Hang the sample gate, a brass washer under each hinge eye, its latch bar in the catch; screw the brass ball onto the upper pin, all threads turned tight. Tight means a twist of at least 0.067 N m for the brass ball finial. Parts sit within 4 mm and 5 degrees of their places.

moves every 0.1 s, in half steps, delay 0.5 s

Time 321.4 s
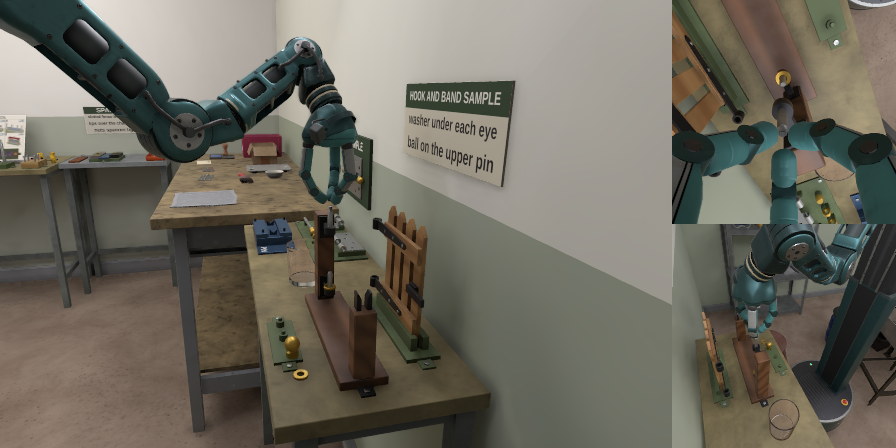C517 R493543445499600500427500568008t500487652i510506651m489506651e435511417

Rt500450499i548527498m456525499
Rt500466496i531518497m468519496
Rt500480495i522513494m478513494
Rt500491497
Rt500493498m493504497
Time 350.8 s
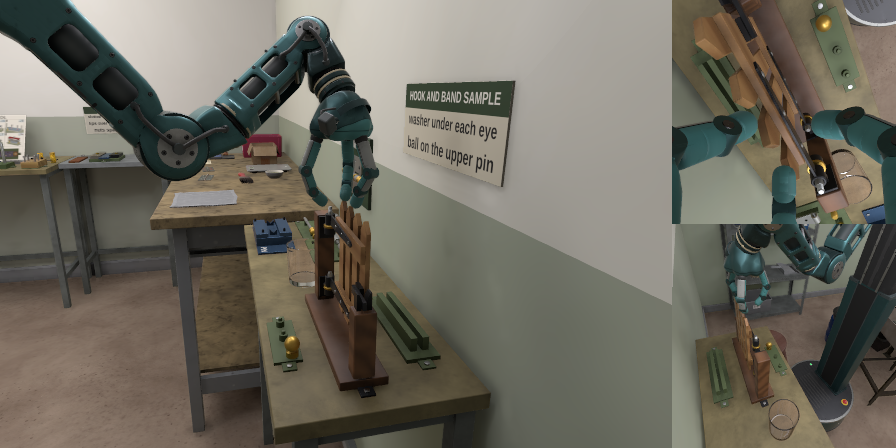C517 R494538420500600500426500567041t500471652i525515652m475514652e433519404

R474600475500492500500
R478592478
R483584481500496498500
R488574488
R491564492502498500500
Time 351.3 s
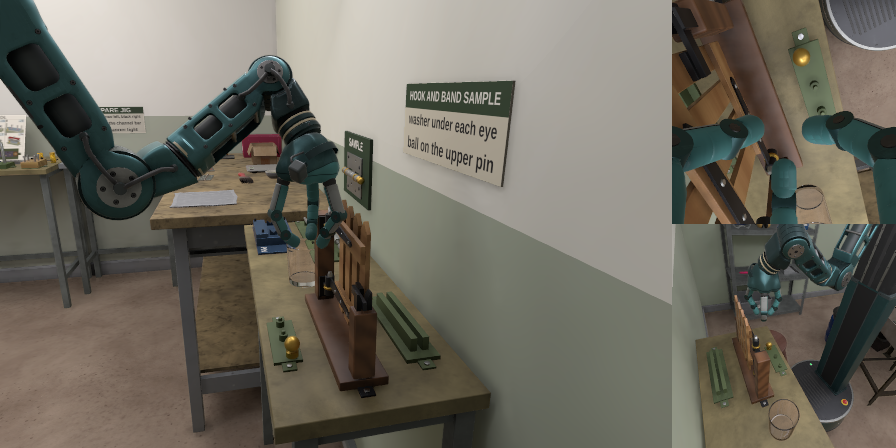C517 R484555414500600500418500558034t500474651i522513652m479512651e419528395

R495548495
R496536497
R498520498
hold
hold
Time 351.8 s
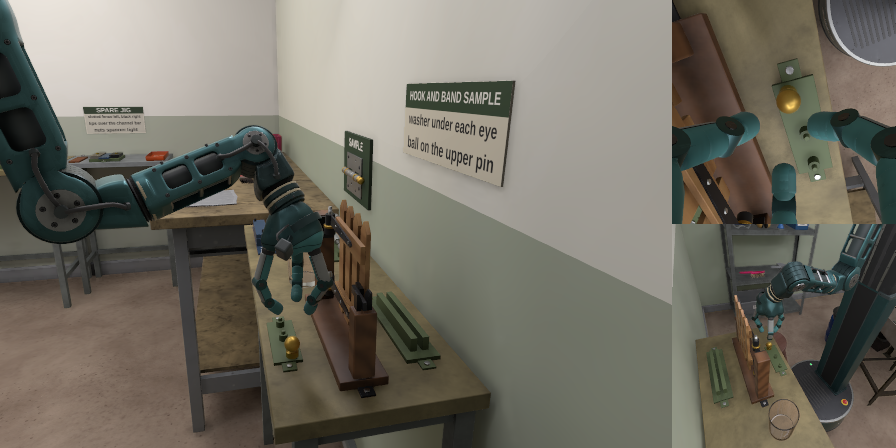C517 R478581408500600500416500554039t500472652i524514653m476514652e405532386

hold
hold
R500508500
R500518500
R500524500498500500500
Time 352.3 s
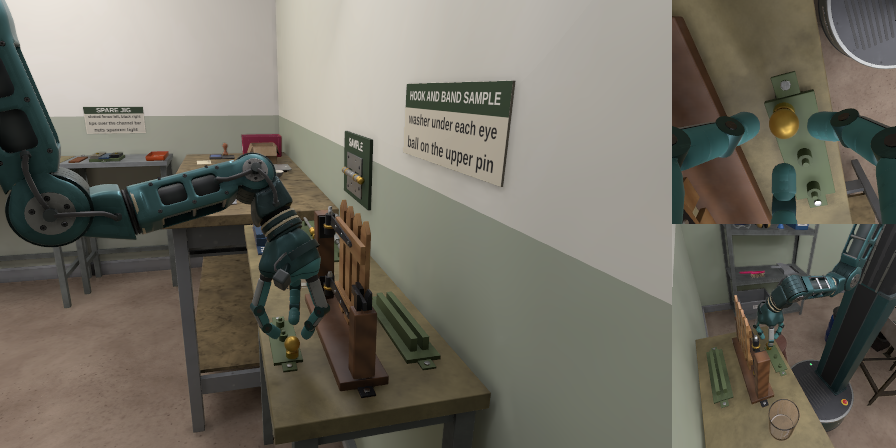C517 R477588407500600501416500554039t500472652i524514653m476514652e404533386

R498526500
R500522500
R500516500
R500508500
hold
hold
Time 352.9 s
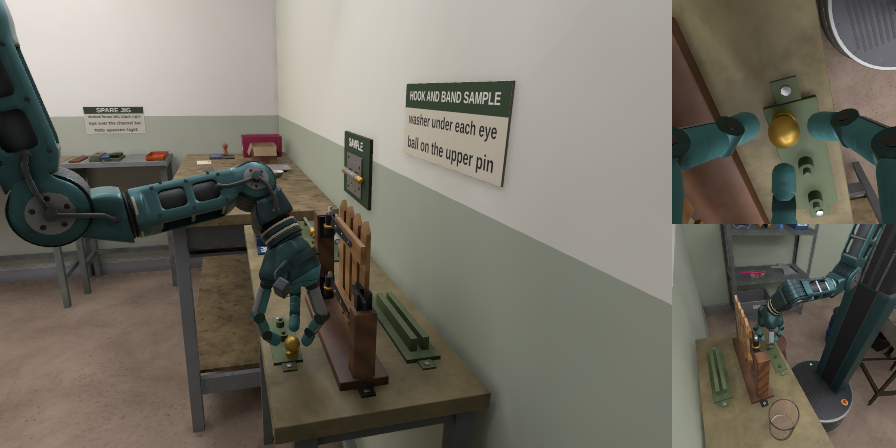C517 R477592407500600500415500553039t500472652i524514653m476514652e404533386

R500500500t500502500i497498500m502499500
Rt500508500i492496500m507496500
Rt500511500i489494500m510494500
Rt500511500i490494500m510494500
Rt500505500i495497500m504497500
Rt500502499i495497497m504498498
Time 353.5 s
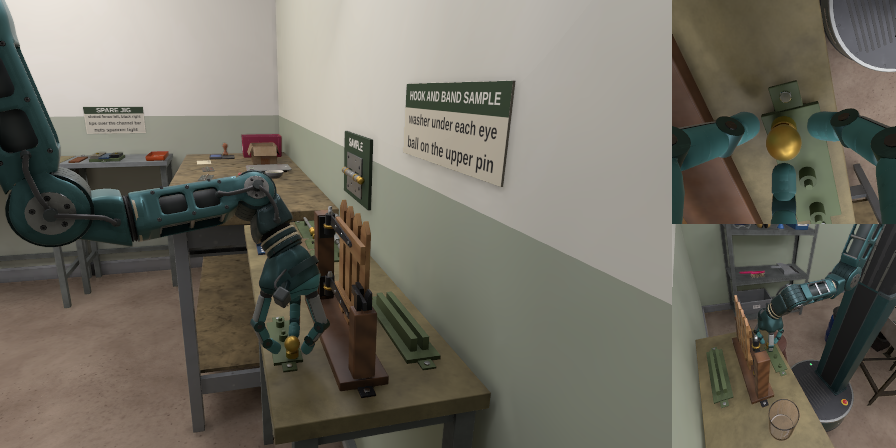C517 R477594407500600500415500553039t500472652i524514653m476514652e404533386

Rt500507496i489494493m510494494
Rt500512493i483490489m516491490
Rt500513493m516491490
Rt500512494m516491491
hold
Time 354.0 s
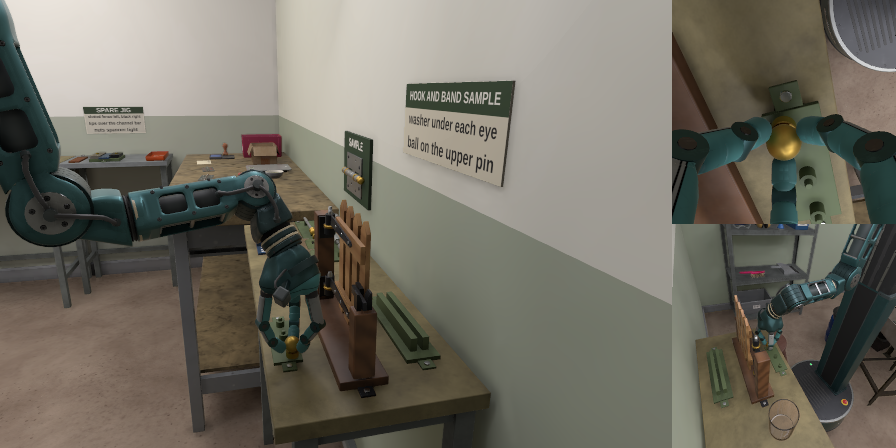C517 R477594407500600500416500553022t500481653i516509654m483510654e404533386

hold
R500488502
R501474504500498500500
R502456513500494500500
R502442523500492500500
R502428537500488500500
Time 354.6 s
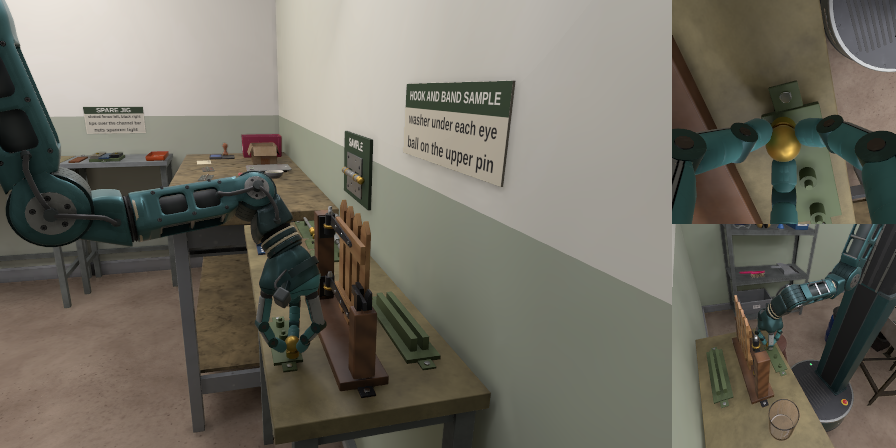C517 R477595407500600500416500553020t500482652i515509652m484509652e404533386

R502418545500484500500
R503414551500480500500
R505412554500480500500
R505410554500480502500
R507410554500480502500
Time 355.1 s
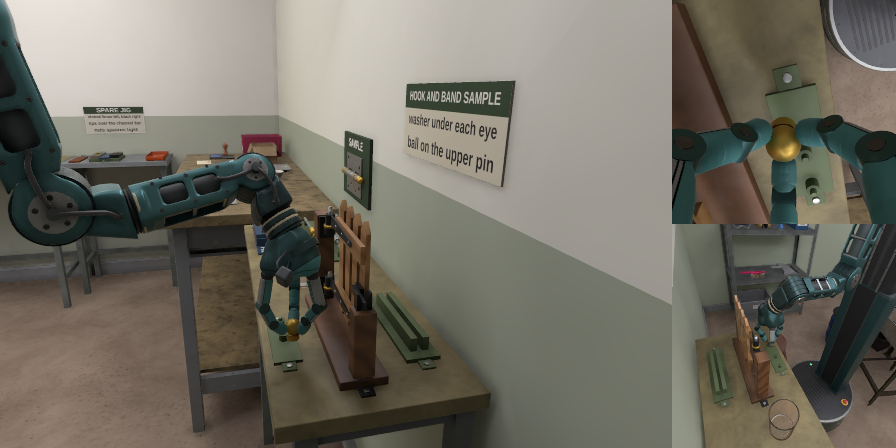C517 R478584411500600500413500550020t500482652i515509652m484509652e406532387

R512416557500480500500
R518422558502480500500
R528432558502480502500
R537442553500480502500
R542458548500484500500
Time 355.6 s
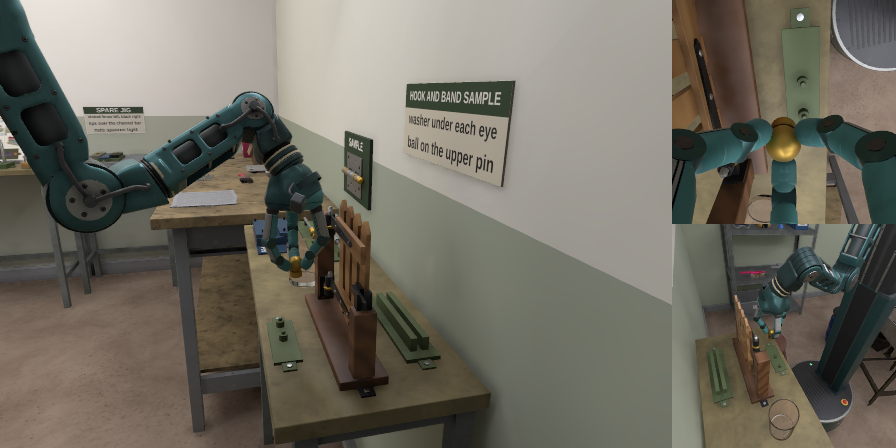C517 R479560425500600499406501533020t500482652i515509652m484509652e414529396

R542472540500490498500
R536484527502494500500
R528494515
R515498507
R504500503500500498500
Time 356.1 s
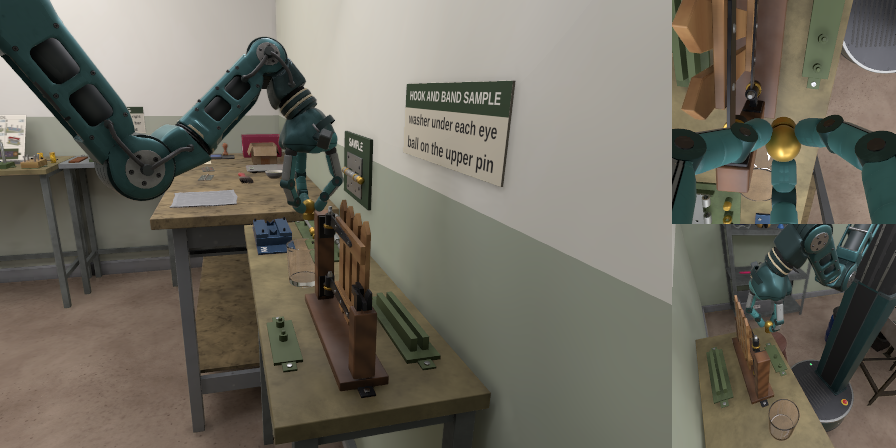C517 R486542440500600500401500515020t500482652i515509652m484509652e427520409

R500500500
hold
hold
R500502498
R500506498
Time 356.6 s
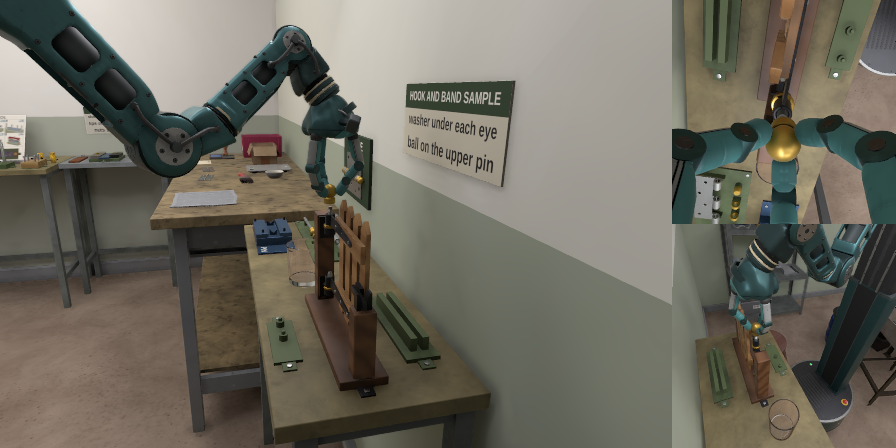C517 R493539446499600500401499511020t500482652i515509652m484509652e432516412

R500510498
R500512500
R500510500500506500500
R500506500500512500500
R500504500500520500500
